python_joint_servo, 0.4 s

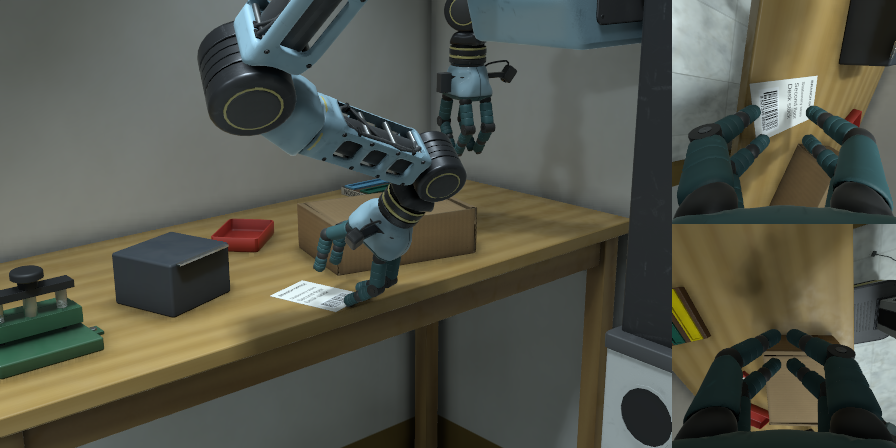R joints 50 41 -58 79 59 -86 -138, 533 -269 950, 3 -1 -100, -98 21 -3, 5, tips 19 -10 131, 19 11 131, -19 10 131, -19 -11 131. L joints 46 21 -107 96 5 -84 -60, 402 80 834, 60 20 -77, 73 25 63, 47, tips 18 31 131, 19 -32 132, -19 -24 130, -19 29 131. Torso joints 842. Base. Camera -599 816 1274, 78 -56 -28, -59 -81 -2
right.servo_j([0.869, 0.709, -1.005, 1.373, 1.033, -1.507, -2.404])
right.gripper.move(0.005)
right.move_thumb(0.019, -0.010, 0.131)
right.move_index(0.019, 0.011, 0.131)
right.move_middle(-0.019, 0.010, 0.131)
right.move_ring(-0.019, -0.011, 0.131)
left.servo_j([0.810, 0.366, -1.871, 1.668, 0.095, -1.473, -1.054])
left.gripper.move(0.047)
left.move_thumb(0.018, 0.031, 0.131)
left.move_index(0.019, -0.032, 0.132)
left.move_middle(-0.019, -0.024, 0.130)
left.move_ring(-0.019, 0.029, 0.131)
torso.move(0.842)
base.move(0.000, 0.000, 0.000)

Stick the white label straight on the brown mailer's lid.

right.servo_j([0.867, 0.713, -1.004, 1.379, 1.033, -1.507, -2.401])
right.move_thumb(0.019, -0.011, 0.132)
left.servo_j([0.813, 0.368, -1.873, 1.670, 0.084, -1.478, -1.052])
left.gripper.move(0.036)
left.move_thumb(0.018, 0.030, 0.131)
left.move_index(0.019, -0.023, 0.130)
left.move_middle(-0.019, -0.030, 0.131)
left.move_ring(-0.019, 0.030, 0.131)
